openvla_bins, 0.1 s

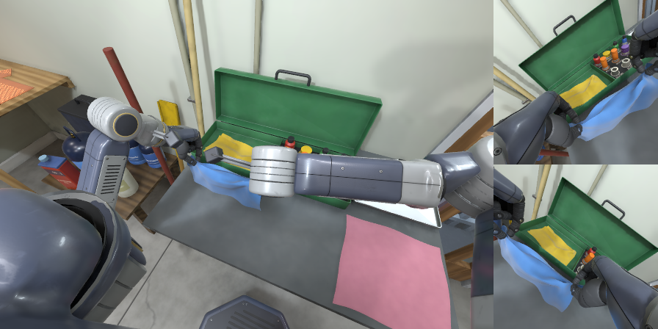R 28 47 527, -12 61 78, 26 -74 62, 0, tips 16 49 121, 15 64 124, 6 45 63, -10 43 56, -22 42 51. L -145 -12 576, 11 69 72, -49 67 -56, 0, tips 14 -40 123, 16 -55 124, 6 -45 62, -11 -43 56, -22 -42 51. Base. Head 22 50. Camera 586, 0 -64 -77

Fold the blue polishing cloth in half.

122 124 132 127 128 127 0 128 128 128 128 128 128 128 128 128 128 128 128 128 128 128 122 124 132 128 128 129 0 128 128 128 128 128 128 128 128 128 128 128 128 128 128 128 128 128 128 128 128
